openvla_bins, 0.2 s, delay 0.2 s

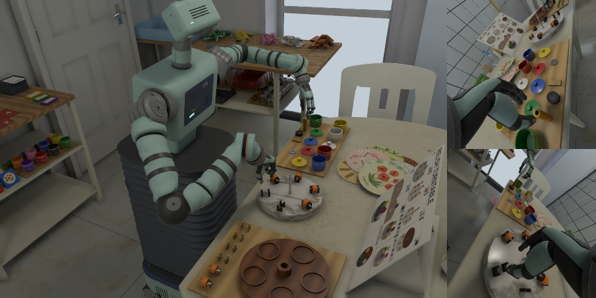R 146 97 1315, 7 84 53, 79 -37 48, 21, tips 13 16 105, 12 63 106, 5 36 61. L 359 -169 1681, 7 84 53, -39 -47 79, 32, tips 13 -18 104, 20 -62 105, 5 -62 105. Base. Camera 1637, -7 -84 -53

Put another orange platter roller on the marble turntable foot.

110 149 101 127 119 123 66 128 128 128 128 128 128 128 128 128 128 128 128 128 128 128 101 128 128 128 128 128 128 128 128 128 128 128 128
